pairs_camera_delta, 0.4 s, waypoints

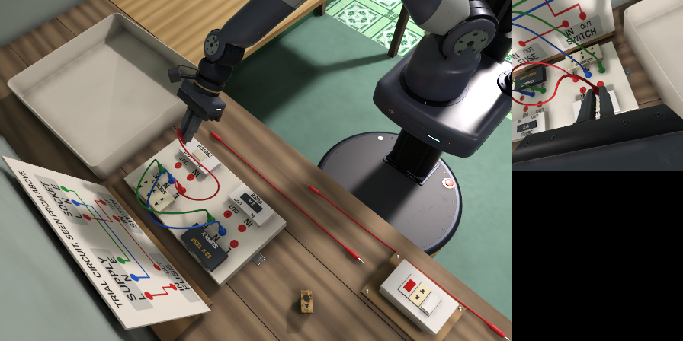R -168 -85 925, -45 79 42, -66 -61 45, 9. Camera 853, -6 -51 -86

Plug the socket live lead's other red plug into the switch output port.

position x=-26 y=+33 z=+5 rotation rx=-0.2 ry=-4.1 rz=-0.1 grip=-9
